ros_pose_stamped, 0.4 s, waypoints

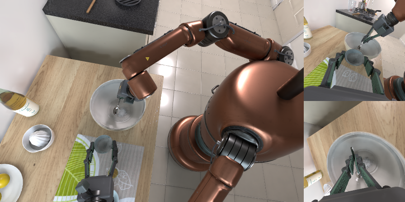R 607 298 110, 43 1 -90, -80 -46 -39, 7. L 496 522 171, 59 -66 -46, -75 -66 1, 69. Camera 372 490 782, 14 -36 -92, -79 -60 11
right_pose: {position: {x: 0.6074, y: 0.2977, z: 0.1097}, orientation: {x: -0.834, y: 0.506, z: -0.184, w: 0.120}}
right_gripper: {position: 0.0067}
left_pose: {position: {x: 0.4955, y: 0.5222, z: 0.1714}, orientation: {x: 0.781, y: -0.350, z: 0.471, w: 0.214}}
left_gripper: {position: 0.0693}

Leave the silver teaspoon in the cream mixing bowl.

right_pose: {position: {x: 0.5954, y: 0.3016, z: 0.0680}, orientation: {x: -0.795, y: 0.599, z: -0.077, w: 0.052}}
right_gripper: {position: 0.0000}
left_pose: {position: {x: 0.5325, y: 0.6001, z: 0.1348}, orientation: {x: 0.783, y: -0.348, z: 0.470, w: 0.210}}
left_gripper: {position: 0.0635}
